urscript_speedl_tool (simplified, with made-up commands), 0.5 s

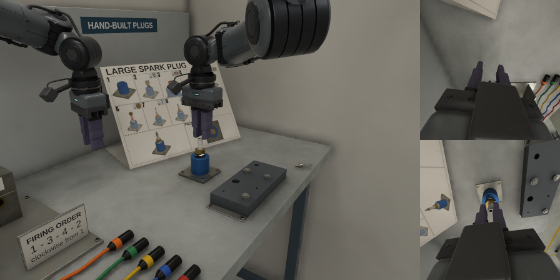R -18 270 756, 0 100 0, 83 0 -56, 17. L -281 275 697, 0 100 0, 69 0 -73, 33. Base. Camera 387, 0 36 93, 100 -1 0

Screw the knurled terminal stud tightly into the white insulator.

right: speedl(in_tool([0.011, 0.012, -0.012, -0.03, -0.02, -0.13]), a=5)
right: rq_move(188)
left: speedl(in_tool([0.000, 0.000, 0.000, 0.00, 0.00, 0.00]), a=5)
left: rq_move(166)
set_base([0.000, 0.000, 0.000])
